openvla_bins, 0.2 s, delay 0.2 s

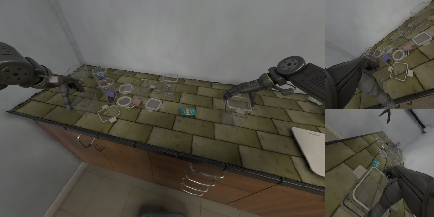R 347 -27 552, -2 70 71, -95 -24 20, 81, tips 13 -20 98, 18 99 99, 3 98 101, -11 97 98, -24 89 85. L -328 -41 453, 0 71 71, 0 71 -71, 81, tips 13 10 103, 18 -89 104, 3 -90 105, -11 -90 102, -24 -88 86. Base. Head 0 45. Camera 486, 0 -71 -71

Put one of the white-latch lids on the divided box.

130 138 132 134 125 129 255 128 128 128 128 128 128 128 128 128 128 128 128 128 128 128 128 128 128 128 128 128 255 128 128 128 128 128 128 128 128 128 128 128 128 128 128 128 128 128 128 128 128
